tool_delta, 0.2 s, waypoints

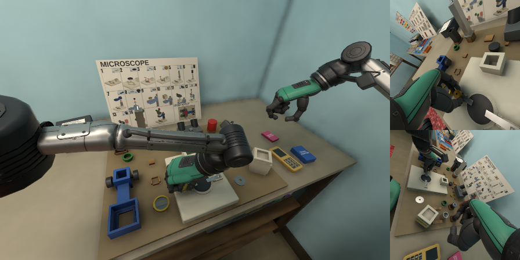R 292 256 402, 0 100 0, -97 0 23, 10, tips 18 30 106, 18 65 108, 6 44 74, -10 40 66, -21 39 59. L -14 382 239, 0 100 -1, 97 0 -25, 16, tips 15 -29 125, 24 -60 126, 7 -61 126, -10 -40 66, -21 -39 60. Base. Head -14 26. Camera 438, 3 61 79, 100 -5 0

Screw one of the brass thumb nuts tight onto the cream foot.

R500500500500500500499t500500501i500499500m500500499r500500500l501500499 L500501500500501553484t502473490i498512495m499510494r500500498l500500497 B500500500 E500500
